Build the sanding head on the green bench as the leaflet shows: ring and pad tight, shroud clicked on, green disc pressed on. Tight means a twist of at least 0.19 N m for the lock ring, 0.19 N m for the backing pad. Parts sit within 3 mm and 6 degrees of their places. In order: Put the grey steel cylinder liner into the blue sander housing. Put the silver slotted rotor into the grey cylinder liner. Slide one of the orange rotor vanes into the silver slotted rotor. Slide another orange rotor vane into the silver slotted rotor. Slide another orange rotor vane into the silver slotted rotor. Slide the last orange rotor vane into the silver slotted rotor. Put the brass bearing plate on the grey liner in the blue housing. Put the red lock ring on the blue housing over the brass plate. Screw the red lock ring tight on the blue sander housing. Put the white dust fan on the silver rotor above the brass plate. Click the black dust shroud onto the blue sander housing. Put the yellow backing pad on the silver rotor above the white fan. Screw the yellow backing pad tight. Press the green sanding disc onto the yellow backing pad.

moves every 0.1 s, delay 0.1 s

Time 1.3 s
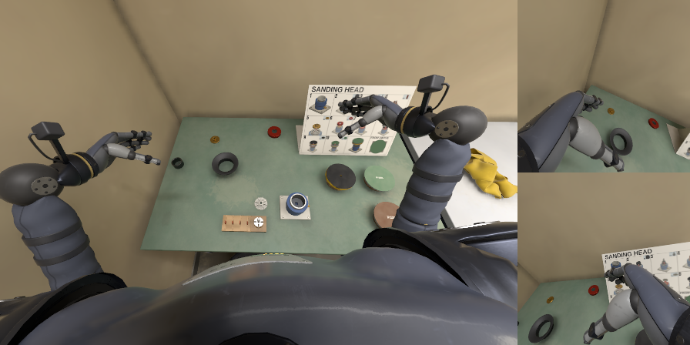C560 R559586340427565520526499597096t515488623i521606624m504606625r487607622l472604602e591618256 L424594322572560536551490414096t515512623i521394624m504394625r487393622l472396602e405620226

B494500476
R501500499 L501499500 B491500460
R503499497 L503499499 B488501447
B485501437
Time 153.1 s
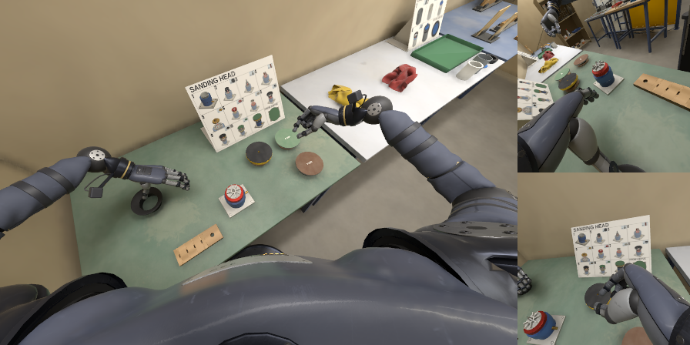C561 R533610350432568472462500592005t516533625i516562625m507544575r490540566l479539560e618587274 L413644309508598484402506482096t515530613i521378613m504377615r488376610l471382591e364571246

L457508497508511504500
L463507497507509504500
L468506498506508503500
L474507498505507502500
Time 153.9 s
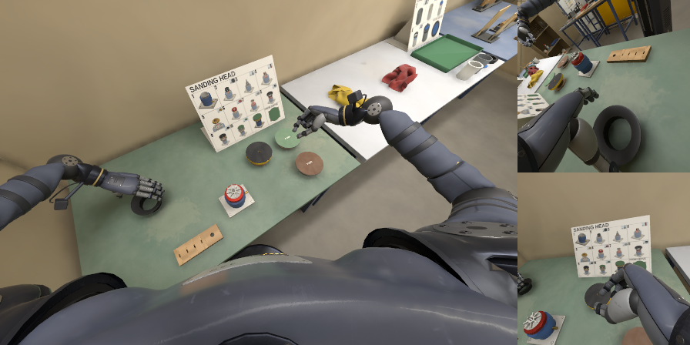C560 R533610350432568472462500592005t516533625i516562625m507544575r490540566l479539560e618587274 L387652308500600500400500505096t515530613i521377613m504377615r488376610l471382591e363570242

L501505500
hold
hold
L500506500
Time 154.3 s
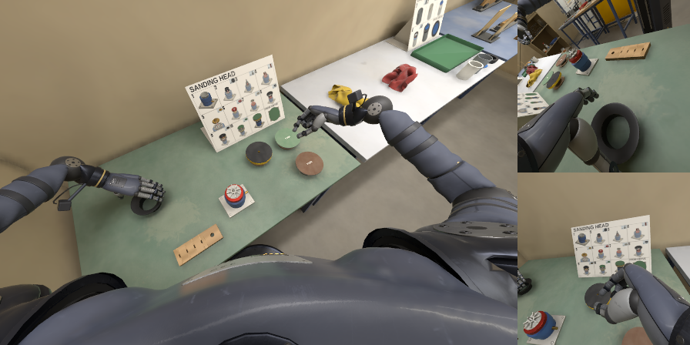C560 R533610350432568472462500592005t516533625i516562625m507544575r490540566l479539560e618587274 L387654308500600500400500504096t515530613i521377613m504377615r488376610l471382591e363571243

L500513500
L500516500
L500514500
L500511500
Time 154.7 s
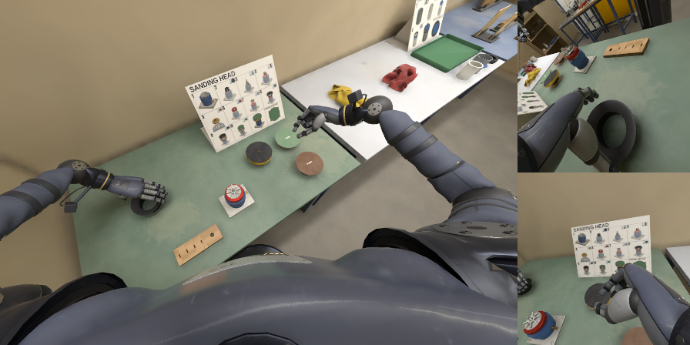C561 R533610350432568472462500592005t516533625i516562625m507544575r490540566l479539560e618586274 L387659308500600500400500504096t515530613i521377613m504377615r488376610l471382591e364573244

L500509500t500496502i500504503m500505503r500504503l500505504
L500507500t500495503m500506504r500505504l500505505
L500505500i500505504r500505504l500506505
Lt500497501i500505503m500505503r500505504l500506504
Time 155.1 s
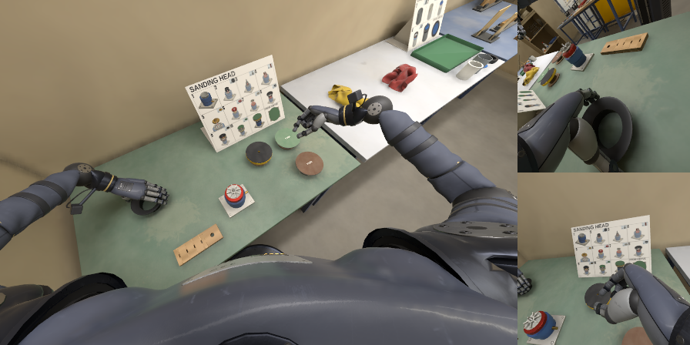C560 R533610350432568472462500592005t516533625i516562625m507544575r490540566l479539560e618587274 L387663308500600500400500504096t515526615i521381616m504381618r488380613l472387596e366575245

Lt500498501i500505503m500505503r500505503l500504503
Lt500498501i500505503m500505503r500506503l500505504
Lt500497502m500504503r500506503l500505503
Lt500496503i500504503m500504503r500504503l500505504
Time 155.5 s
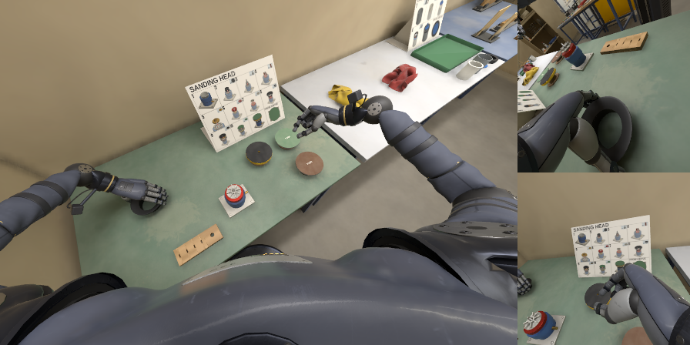C560 R533610350432568472462500592005t516533625i516562625m507544575r490540566l479539560e618587274 L387663308500600500400500504096t515523617i521386619m504387621r488386617l472393600e366576246

Lt500496503i500499500m500504503r500503502
L500500500t500501499i500499499m500505502r500504503
Lm500506502r500505502
Lm500506501r500505501
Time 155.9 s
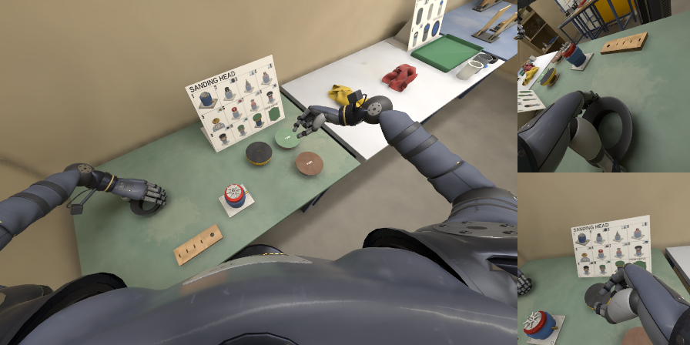C560 R533610350432568472462500592005t516533625i516562625m507544575r490540566l479539560e618587274 L387663308499600500400499504096t515522618i521386619m504393625r488391621l472397603e366576245

Lr500506500
Lt500499500m499500500r500501500
Lt500490504i500505502m500502500
Lt500479507i500510504m500505501
Lt500474507i500514504m500509501
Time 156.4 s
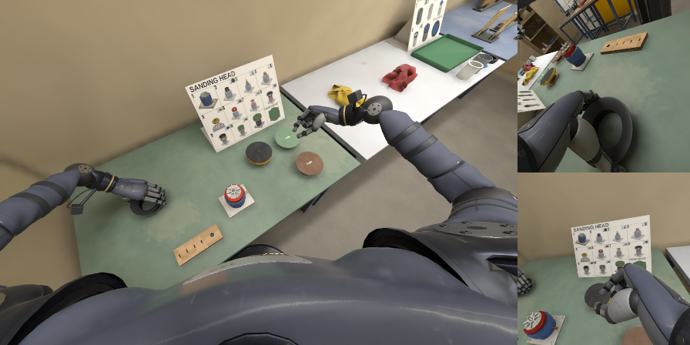C560 R533610350432568472462500592005t516533625i516562625m507544575r490540566l479539560e618587274 L387663308500600500400500504096t515521618i521387619m504396625r488395621l472397603e366576245

Lt500478505m500510501r500506501
Lt499477504i499517506m501514501r500507502l500501501
Lm501514501r500507502
Lt497478504
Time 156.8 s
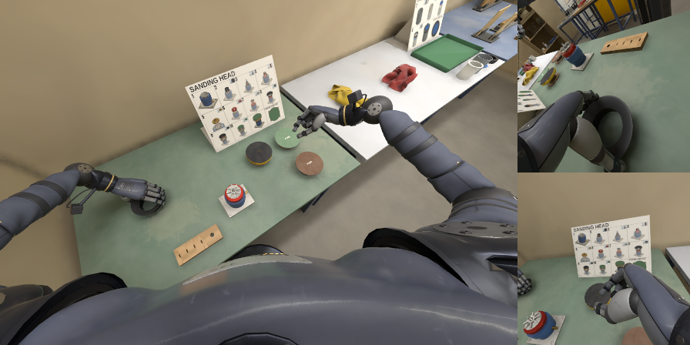C560 R533610350432568472462500592005t516533625i516562625m507544575r490540566l479539560e618587274 L387663308499600500400499504096t517515621i521388620m503396625r487396621l472397603e366576246

hold
hold
L500489500
L500476500
L501468500t496478503r501505501
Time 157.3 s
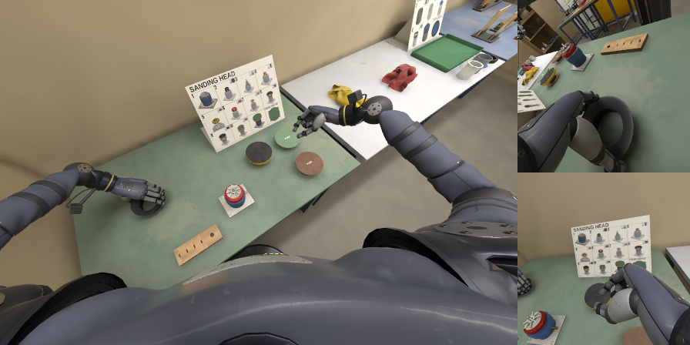C561 R533610350432568472462500592005t516533625i516562625m507544575r490540566l479539560e618587274 L387661308499600500400499504096t517516621i521388620m503397625r487396622l472398604e365575245

L505467499
L513470500
L523475501
L534481502t495480503
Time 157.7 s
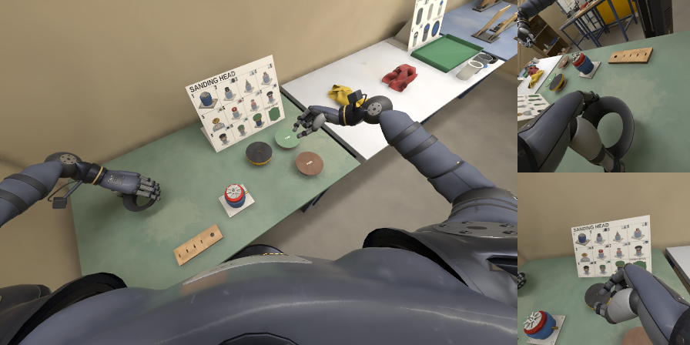C560 R533609350432568472462500592005t516533625i516562625m507544575r490540566l479539560e618587274 L390648308499600500400499504096t516515621i521387620m503397625r487396622l472398604e362568241

L543485502e499495503
L549488502
L551489502
L552490501
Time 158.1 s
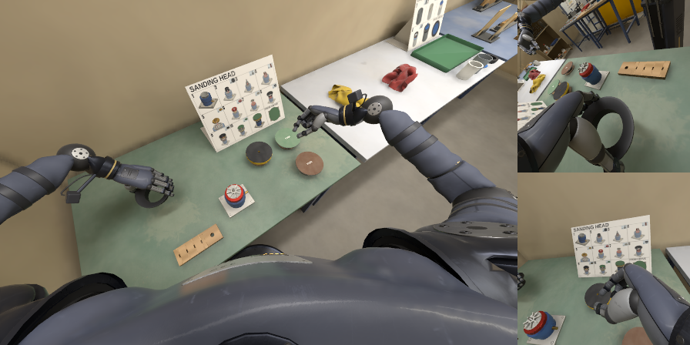C561 R533609350432568472462500592005t516533625i516562625m507544575r490540566l479539560e618586274 L408640308499600500400499504096t515516621i521388620m503397625r487396622l472398604e362566242

L552490502
L551490502
L551490502
L551490502t496481503r501506501e511510525
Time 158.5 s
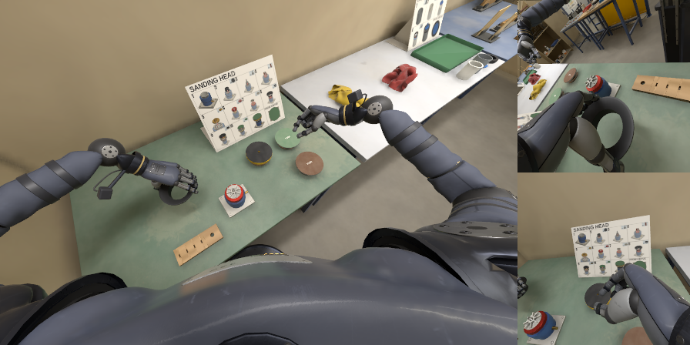C560 R533609350432568472462500592005t516533625i516562625m507544575r490540566l479539560e618586274 L430636309499600500400499504096t515516621i521388620m503397625r487396622l472398604e365571249

L552490502
L552489502
L551489501
L548490501
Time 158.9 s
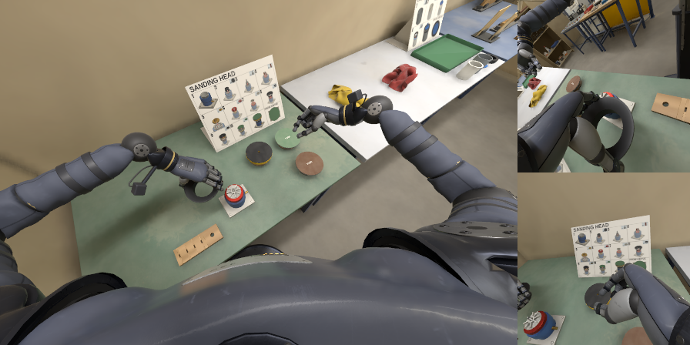C561 R533609350432568472462500592005t516533625i516562625m507544575r490540566l479539560e618586274 L453632310499600500400499504096t515516620i521388621m503397625r488397622l472398604e371576261

L544492501
L534496501
L524500501t497482503r501506501
L512506500
